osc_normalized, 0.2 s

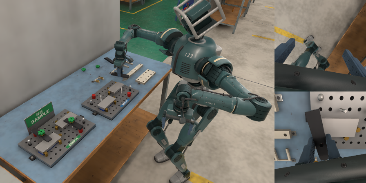R 383 -292 124, 0 0 -100, 69 72 0, 26. L 374 349 195, 0 0 -100, 72 -70 0, 110. Base. Camera 895 896 941, -39 -70 -60, -89 45 5

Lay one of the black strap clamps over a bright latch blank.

[0.062, 0.276, -0.032, 0.003, 0.012, -0.192, 1.00, 0.000, 0.000, 0.000, 0.000, 0.000, 0.000, -1.00, 0.000, 0.000, 0.000]
